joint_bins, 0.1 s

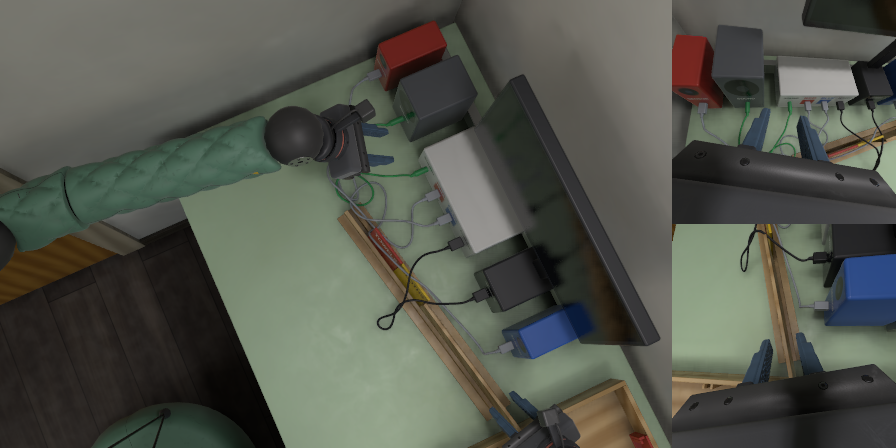R joints 84 81 -123 103 -57 29 -71, 620 -524 907, 28 52 -80, 88 -47 0, 34. L joints 50 14 -59 78 -128 52 -5, 925 -144 980, 41 -57 -71, -81 -58 0, 39. Torso joints 874. Base. Camera 597 -188 2133, 15 5 -99, 43 -91 2

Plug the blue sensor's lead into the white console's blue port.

125 126 128 127 130 126 126 78 128 128 128 128 128 128 128 89 128 128 128 128
